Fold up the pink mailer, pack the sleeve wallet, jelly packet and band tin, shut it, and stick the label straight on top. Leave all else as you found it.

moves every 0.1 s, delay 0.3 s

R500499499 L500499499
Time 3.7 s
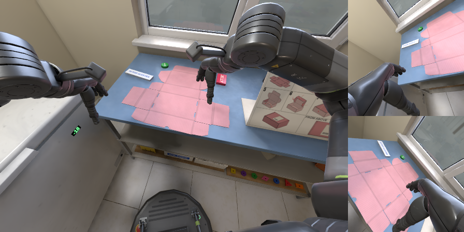C553 R528571328500600500484500599096t515488623i521606624m504606625r487607622l472604602e607547294 L442576310500600500516500401096t515512623i521394624m504394625r487393622l472396602e377551255 E491544

hold
R498500498499500502500
R494501498497501505500
R490502497495503509500
R486503496492504513500e500505500
R482503496489505517500e502505499
R478502495487506520500e502507499
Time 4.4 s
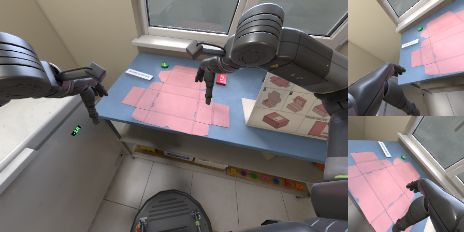C553 R526572328495600497485502599096t515488623i521606624m504606625r487607622l472604602e607548294 L442576310500600500516500401096t515512623i521394624m504394625r487393622l472396602e377551255 E491544

R475500494484508523500e500510500
R472496493480510527500e501511499
R470492492476512530500e503513498
R469487492472514533500e502514498
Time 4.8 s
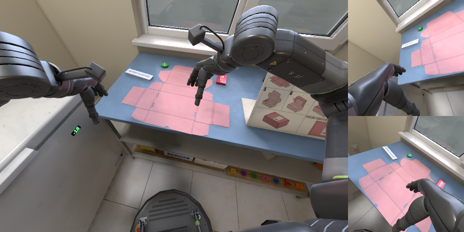C553 R517573326470594482491516598096t515488623i521606624m504606625r487607622l472604602e607550294 L442576310500600500516500401096t515512623i521394624m504394625r487393622l472396602e377551255 E491544

R469483492466516534500e502516498
R470479491462515533500e501518498
R473477490458514532500e499518498
R476476489455513530500e499519498
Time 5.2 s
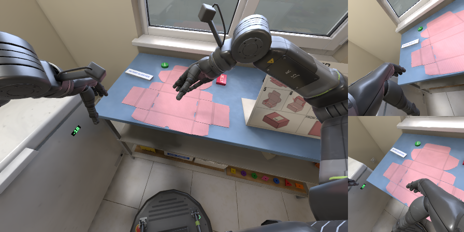C553 R503568322431561462494548588096t515488623i521606624m504606625r487607622l472604602e607555293 L442576310500600500516500401096t515512623i521394624m504394625r487393622l472396602e377551255 E491544

R480475490451512528500e498520498
R484474493448510526500e497521498
R489475500445509525500e496522498
R493477508441508524500e497523497
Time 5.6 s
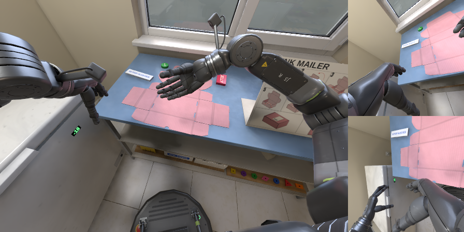C553 R491557318408499460478586546096t515488623i521606624m504606625r487607622l472604602e607562293 L442576310500600500516500401096t515512623i521394624m504394625r487393622l472396602e377551255 E491544

R498481516438508523500e497523496
R502487524436507522500e497523494
R505494531434507521500e496523494
R506498538434507521500e495520495
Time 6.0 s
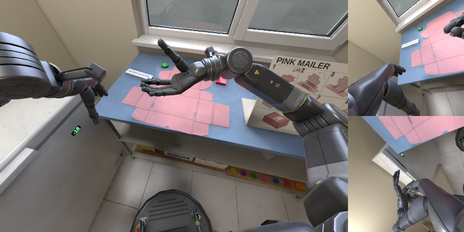C553 R487544321415447497449583478096t515488623i521606624m504606625r487607622l472604602e606571292 L442576310500600500516500401096t515512623i521394624m504394625r487393622l472396602e377551255 E491544

R507503544435509521500e494516498
R507505547441512519500e493509502
R506508544449514515500
R505510538455515512500
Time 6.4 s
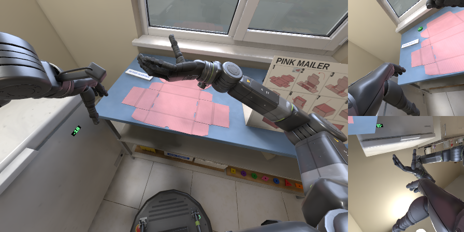C553 R489543338434452558428517433096t515488623i521606624m504606625r487607622l472604602e605579290 L442576310500600500516500401096t515512623i521394624m504394625r487393622l472396602e377551255 E491544

R505514531459515509500e491496508
R504520524460514506500e491495509
R504526517461513504500
R504530510462513503500
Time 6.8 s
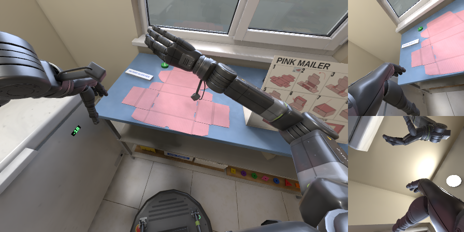C553 R492549357455497589419458458096t515488623i521606624m504606625r487607622l472604602e602580292 L442576310500600500516500401096t515512623i521394624m504394625r487393622l472396602e377551255 E491544

R504530503464512501500
R505531496465511499500
R507530492466511498500
R508529489468512498500
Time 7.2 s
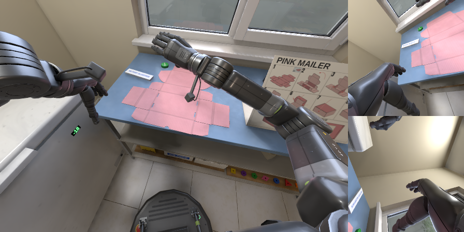C553 R495562364471545584418442503096t515488623i521606624m504606625r487607622l472604602e598578295 L442576310500600500516500401096t515512623i521394624m504394625r487393622l472396602e377551255 E491544

R509525489471513498500
R510520489473513498500
R511516489474513498500
R511513489476512498500
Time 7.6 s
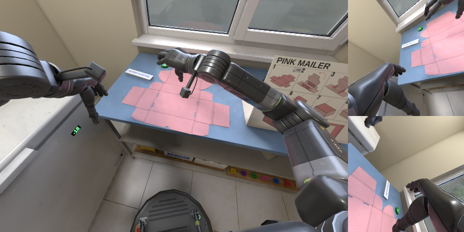C553 R498577360484580557421455541096t515488623i521606624m504606625r487607622l472604602e595575298 L442576310500600500516500401096t515512623i521394624m504394625r487393622l472396602e377551255 E491544

R511509490479512499500
R510506491482511499500
R509504492485510498500
R507502492487509498500
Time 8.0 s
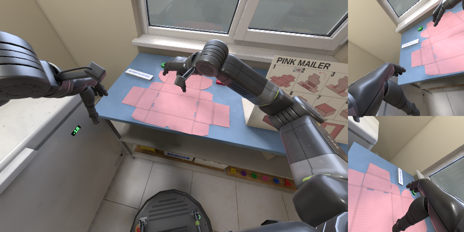C553 R503584354495596527430477567096t515488623i521606624m504606625r487607622l472604602e592573300 L442576310500600500516500401096t515512623i521394624m504394625r487393622l472396602e377551255 E491544

R506500493490507499500
R504500494492505499500
R503500496495503499500
R502500498497502500500
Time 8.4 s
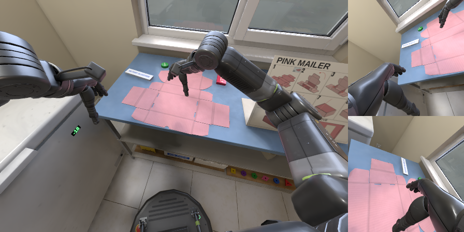C553 R506586350499600506440494580096t515488623i521606624m504606625r487607622l472604602e589571302 L442576310500600500516500401096t515512623i521394624m504394625r487393622l472396602e377551255 E491544

R501499499499501500500
hold
hold
hold
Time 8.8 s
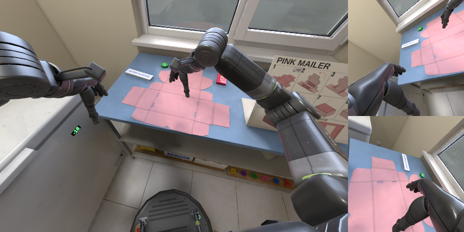C553 R507587349500600500444500583096t515488623i521606624m504606625r487607622l472604602e589570302 L442576310500600500516500401096t515512623i521394624m504394625r487393622l472396602e377551255 E491544

hold
hold
R501498498
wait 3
L483504498t500497501i500503501m500504500r500504500l500503502
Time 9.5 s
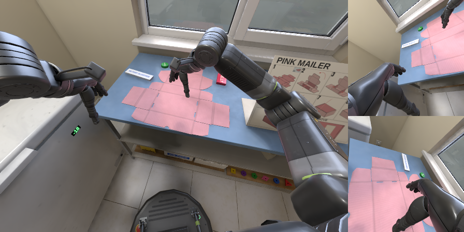C553 R507587349500600500444500583096t515488623i521606624m504606625r487607622l472604602e588570303 L442576310500600500516500401096t515512623i521394624m504394625r487393622l472396602e377551255 E491544

L465509497t500491501i500509501m500509500r500510500l500507504
L455512496500499500500t500488501i500511501m500512500r500512500l500509504
L455512496t500489500i500511500m500511500r500511500l501508504
L456512496t500489501i500505501m500503500r500505500l500504502
L457512496501499500500t500499500i500501500m500501500l500502501
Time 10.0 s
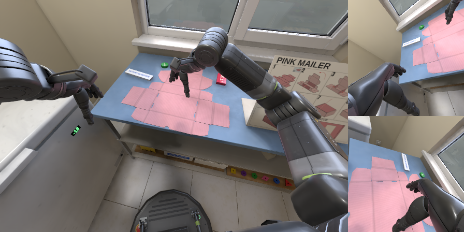C553 R507587349500600500444500583096t515488623i521606624m504606625r487607622l472604602e588570302 L435578309500600499516499401095t515508624i521399625m504398625r488398622l472399604e373552248 E491544

L457512496t500492500i500503500m500502500r500501500
L459511496500499500500t501480499i500511500m500507500
L474507497t500502500i500500499m500502500
hold
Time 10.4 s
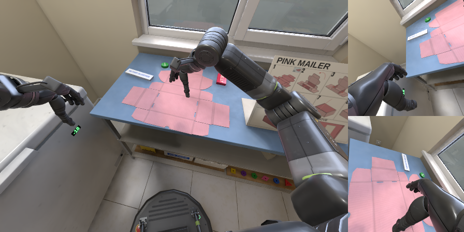C553 R507587349500600500444500583096t515488623i521606624m504606625r487607622l472604602e589570303 L417583308500600500517500401073t515495625i521408626m504407625r488408622l472406608e367555229 E491544

hold
L502498500i500498500
hold
hold
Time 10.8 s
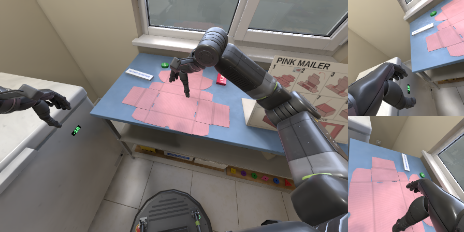C553 R507587349500600500444500583096t515488623i521606624m504606625r487607622l472604602e589570303 L406587307501600500518500402067t515492625i521411625m504410625r488409622l472407608e365554219 E491544

hold
L502497499
hold
hold
hold
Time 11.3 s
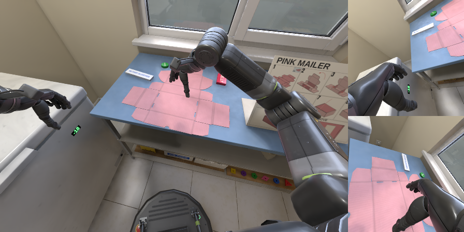C553 R507587349500600500444500583096t515488623i521606624m504606625r487607622l472604602e589570303 L406587307500600500518500402073t515497625i521409625m504410625r488409622l472407608e365554219 E491544

B500501497
B500505488
B499510474
B499516460
B499521448
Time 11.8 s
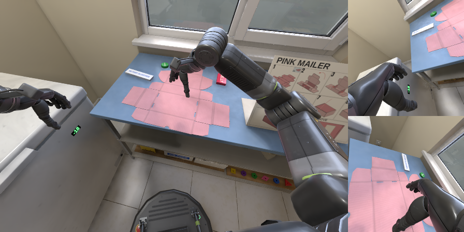C553 R507587349500600500444500583096t515488623i521606624m504606625r487607622l472604602e589570303 L406586307500600500518500402073t515497625i521409625m504410625r488409622l472407608e365554219 E491544

B500524439
B500527431
B500529426
B499530425
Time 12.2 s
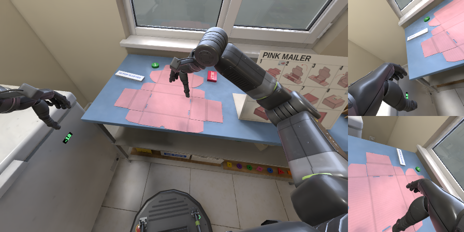C553 R507587349500600500444500583096t515488623i521606624m504606625r487607622l472604602e588570303 L406586307500600500518500402073t515497625i521409625m504410625r488409622l472407608e365554219 E491544

B499529426
B500528428
B500526434
B500523442
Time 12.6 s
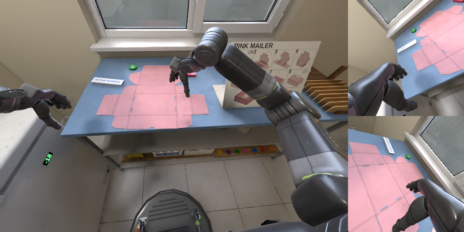C553 R507587349500600500444500583096t515488623i521606624m504606625r487607622l472604602e589570303 L406586307500600500518500402073t515497625i521409625m504410625r488409622l472407608e365554220 E491544

B499519452
B499514465
L502498498 B499508478
hold
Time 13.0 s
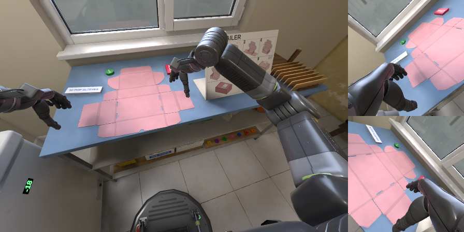C553 R507587349500600500444500583096t515488623i521606624m504606625r487607622l472604602e589570303 L406586307501600500518500402073t515497625i521409625m504410625r488409622l472407608e365554220 E491544

hold
hold
hold
hold
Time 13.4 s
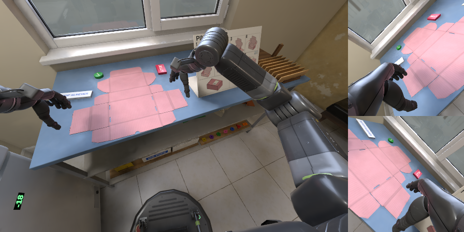C553 R508586349500600500444500583096t515488623i521606624m504606625r487607622l472604602e590570303 L406586307501600500518500402073t515497625i521409625m504410625r488409622l472407608e366554220 E491544

hold
hold
hold
E509496
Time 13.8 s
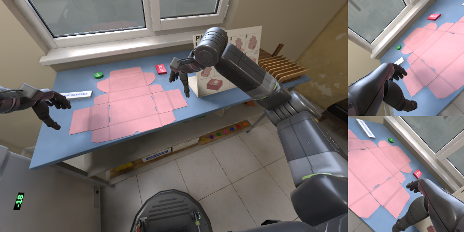C553 R507587349500600500444500583096t515488623i521606624m504606625r487607622l472604602e589570303 L406586307500600500518500402073t515497625i521409625m504410625r488409622l472407608e365554219 E491544

E530488
E552480
E561477
E548482
hold
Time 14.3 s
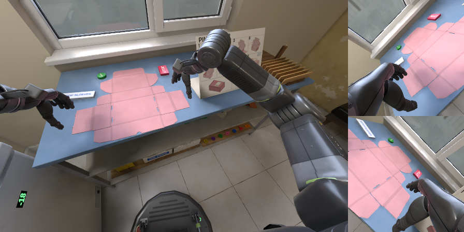C552 R512587348500600500447500585096t515488623i521606624m504606625r487607622l472604602e591570299 L409587310500600500514500401073t515497625i521409625m504410625r488409622l472407608e365555224 E494543

hold
hold
hold
hold
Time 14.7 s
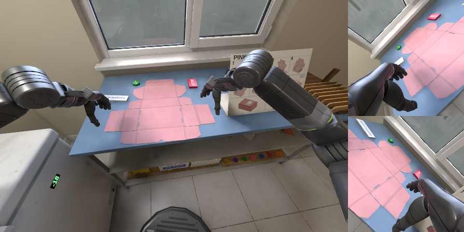C547 R538589342500600500466500594096t515488623i521606624m504606625r487607622l472604602e605572278 L429589326500600500493500400073t515497625i521409625m504410625r488409622l472407608e368557252 E506538

hold
R503510515498501500500t500501501i500499501m500498500r500498500l500499501 L496509517498501500500
R505520531497501499500t500507501i500493501m500493500r500493500l500495503 L491520536497501501500
R505527540496502499500t500512501i500488501m500488500r500488500l500492504 L488528547496502501500
R505526540496502499500t500508501i500488501m500488500r500488500l501492504 L488527547496502501500
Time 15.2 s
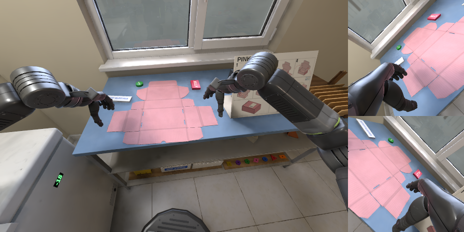C547 R539589342500600500467500594096t515488623i521606624m504606625r487607622l472604602e606572276 L430589327500600500492500400073t515497625i521409625m504410625r488409622l472407608e368557253 E507538

R505526538497502498500t500506500i500495500m500495500r500495500l501493503 L488525545496502501500
R505525537497502498500t500501500i500501500r500496500l500498501 L488525543497501501500
R505526535497502499500t500513501i500496500m500498500r500498500l500498501 L489527540497501501500
R505527530498501499500t500503500i500498500 L491528535498501501500
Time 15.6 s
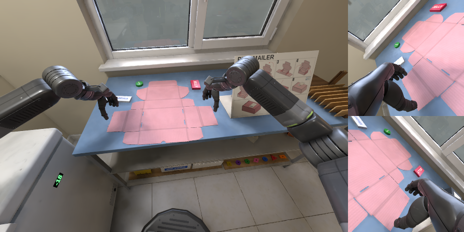C547 R541600358501600493469507595079t515499624i521592626m504594625r488594622l472596607e599574281 L425600346499600493489493401073t515497625i521409625m504410625r488409622l472407608e373561262 E507538

R504528519499501499500t500509500i500496500m500497500 L495528523499501500500e513508515
R502527508t500496499i500501500m500499500 L498527509
R501521501 L500520501
R501514499 L501513499
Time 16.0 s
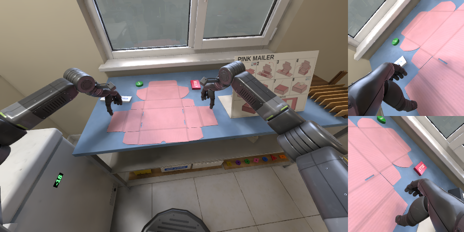C547 R543612371503599488472513595070t515506625i521590626m504592625r488591622l472593608e587574286 L420612361499599488487488402073t515497625i521409625m504410625r488409622l472407608e380566273 E507538

Rt500498500 L501505500
R500502499
L500501499
hold
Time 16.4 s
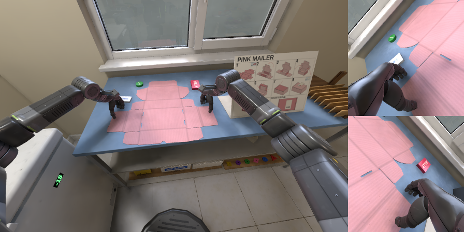C547 R543620373503599488472512595072t515503624i521590626m504590625r488591622l473593608e585578287 L420620363499599488487488402073t515497625i521409625m504410625r488409622l472407608e382569275 E507538

hold
R501501493 L501500493m500498500
R501501487i500501499 L501500486
R502501483499498500500 L502500478499499501500m500499501
R502500484499497500500 L502500474499498500500i500501500m500501501
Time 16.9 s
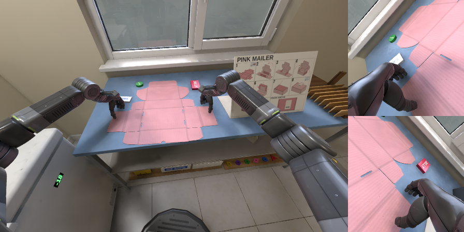C547 R543620373503599489472511595072t515503624i521590626m504590625r488591622l473593608e585578287 L420620364499599489487489401073t515497625i521409625m504410625r488409622l472407608e382569275 E507538

R502500484499497500500e512501494 L503500472499497500500
R502500482499497500500i500500501 L502500471499497500500m500503501
R503500478i500499501m500499501 L503500469499497500500
R503501475499499500500 L503500467m500503500
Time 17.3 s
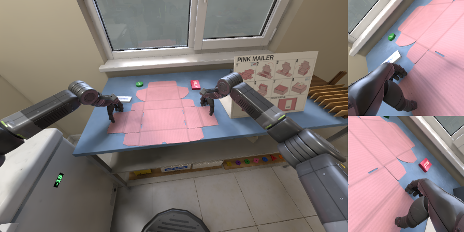C547 R543620368504599489470511595074t515503624i521591625m504592625r488591622l473593608e589580284 L421620355499599489489489401074t515497625i521409625m504407625r488409622l472407608e378568270 E507538

R504501471 L504501466
R505501468i500498500m500498500 L504501466
R505501469 L504500469
R504501472 L504500471i500501501
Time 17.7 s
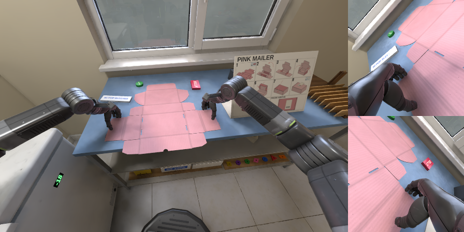C547 R544620359504599490467511594074t515503624i521592625m504592626r488591622l473593608e596582280 L422620343499599490492490401073t515497625i521409625m504409626r488409622l472407608e373566262 E507538

R504501478 L503501477
R503501483 L502501483
R502501490 L502501490
L501501495
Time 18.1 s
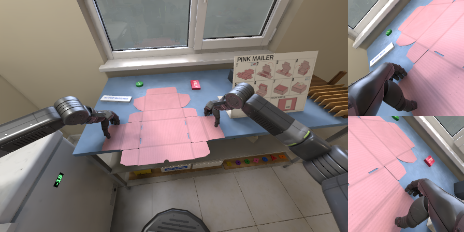C547 R545620348504599490467511594073t515503624i521591625m504590625r488591622l473593608e604584274 L423620332499599490492490401073t515497625i521409626m504410625r488409622l472407608e369564254 E507538

Ri501499500 Lm500500499
Lm500499500
hold
R499491501t500495500i500505500m500506500r500505500l500504498 L500491500i501502500
R497474504t500489500i500511500m500513500r500510500l500508496 L499475503
R487466500501499500500t500486499i500513500m500516500r500511500l500508496e494484513 L499465508500502500500i500500499
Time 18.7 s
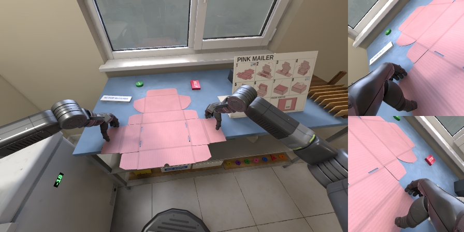C547 R546620345504599489467511594072t515503624i521590625m504590625r488591622l473593608e606585272 L424620329499599489492489401073t515497625i521409626m504410625r488409622l472407608e368563252 E507538

R472476489502497501500i500507499r500508500e492490511 L498468510503506499500
R460491478502496501500i500504499m500504500r500506500l499507497 L496479513505511498500
R455498473503497501500l499506497 L494486518507514497500i500499500
R452502470503497502500l499505497 L494490522509515497500
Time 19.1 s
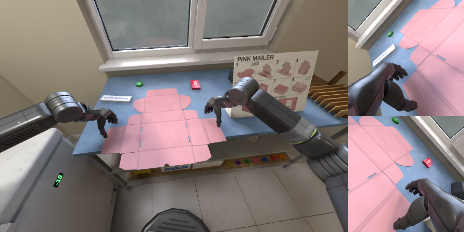C547 R544612345504599489467511594095t515492624i521602625m504603626r488601622l473597606e605581274 L423612330499599489491489401072t515497625i522411626m504409625r488409622l472407608e368562252 E507538

R452503470503496502500 L493494523510515497500
R453503470503496502500 L493497523509516496500
R453503470503496501500 L493498522509516496500e501498503
R455504472503496501500 L493498521510516497500e501499503
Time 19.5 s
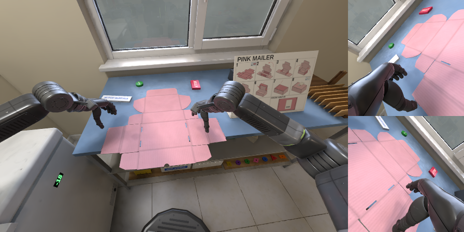C547 R528610337503600493463508593096t515488623i521605624m504607626r487607622l472603603e599583277 L422606337501600496476497403073t515497625i521409625m504409625r488409622l472407608e368561252 E507538

R460506475503497501500 L492497520510516497500e502503505
R471512481502498501500 L493499520509516497500
R484518489 L493499521509516497500
R495519495500499501500 L494499521510516497500
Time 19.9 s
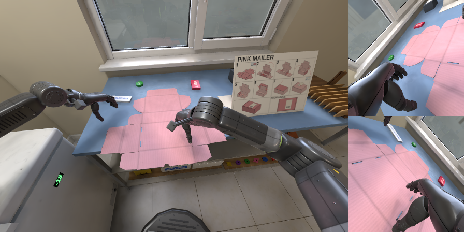C547 R508612325501600498458503590096t515488623i521606624m504607626r487607622l473601604e589587281 L419605347507599508455510411073t515497625i521409625m504409625r488409622l472407608e369561253 E507538

R500515498 L493498520510516497500
R501508499 L493498520509515497500
L493498521509516497500
R500502499 L493499522510516497500
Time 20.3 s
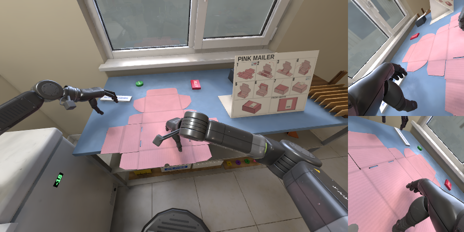C547 R498618318500600500455500589096t515488623i521606624m504607626r487607622l473601604e584592281 L415604357516597520435525429073t515497625i521409625m504409625r488409622l472407608e371564257 E507538

L493499521510516497500
R501501499 L495499516508513497500
hold
L499499501
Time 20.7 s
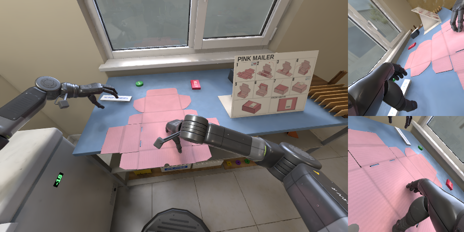C547 R497620318500600501455499589096t515488623i521606624m504606625r487607622l473601604e584593281 L412604367526593528422537449073t515497625i521409625m504409625r488409622l472407608e377570267 E507538

Rm501501500
hold
hold
Lt516491501i500491499m500496500r500499500
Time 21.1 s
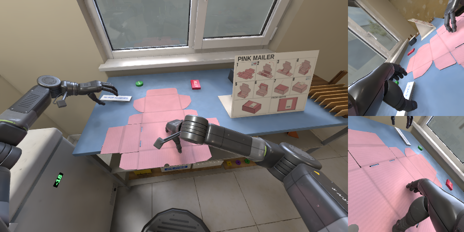C547 R497620318499600501455499589096t515488623i521606624m504606625r487607622l473601604e584593280 L411604371532590531418543461073t515497625i521409625m504409625r488409622l472407608e382572274 E507538

Lt543469495i502477494m500485500r499490499l499498499
Lt554443478i504461483m500461494r498475496l496489495
Lt537427460i504464480m500452484r496457483l491478486
Lt497427454i503477483m501459478r496463482l490475480
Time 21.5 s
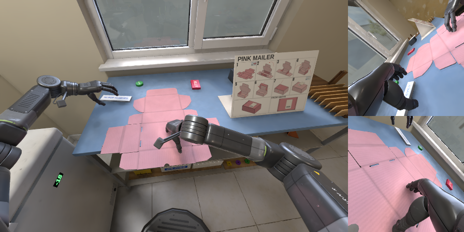C547 R498620318499600501455499589096t515488623i521606624m504606625r487607622l473601604e584593280 L411604371532590531418542461073t525492626i521403625m504406626r488408622l472407608e382572274 E507538

Lt485455470i502490491r498480487
Lt483480488i501493493m500490491r499490491l496491491
Rm500501500 Lt491495499i501494494m500496496r499494493l498496495
R501501499500500500500 L501500499t495498499
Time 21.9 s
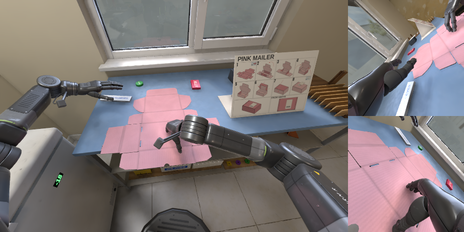C547 R498620318499600501455499589096t515488623i521606624m504606625r487607622l473601604e584593280 L411604371532590531418542461034t570407579i526363604m504353608r483363605l463384594e382572274 E507538

R501501498503500500500 L501508499t497499500i500499498l499498497
R501501497506500500500 L501518498
R501500497507500501500e504500497 L500523498
R501499497508500501500 L500524498
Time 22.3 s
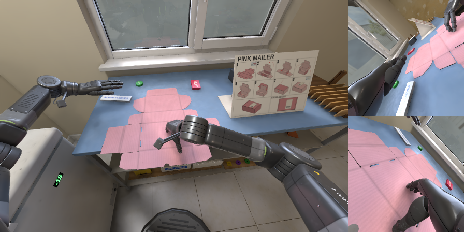C547 R498620318499600502455498589096t515488623i521606624m504606625r487607622l473601604e584593280 L411604371532590531418542461030t556396574i527356597m504347602r482356598l461380589e382572274 E507538

R502499497509500501500m500499500 L500523499
R501500496509500501500 L501523498
R501500497509500501500 L502518499
R501500497510500502500 L504513499
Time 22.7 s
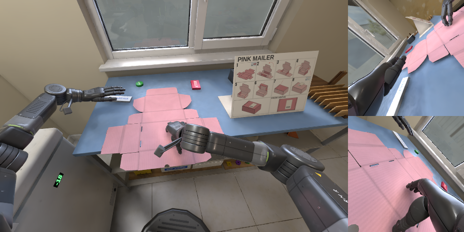C547 R498620318498599512455488589096t515487623i521606624m504607625r487607622l473601604e586594279 L411615371532590531418542461030t556396575i527357597m504347602r482355597l460380589e383576274 E507538

R502501496510500502500t501501500 L506510500
R502501496510500501500 L508509500
R501500497510500501500 L511506501500501501500
R500500498508500501500 L517503503500504501500e508499510
